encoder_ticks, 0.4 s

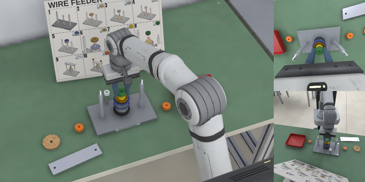R joints 3 21 90 0 69 -167, 599 -30 975, 0 0 -100, 28 96 0, 28. Torso joints 371. Camera -191 506 2099, 52 -39 -76, -59 -81 2
2083,2292,3073,2046,2829,149,28,371

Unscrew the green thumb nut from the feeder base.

2084,2293,3071,2047,2830,357,38,371
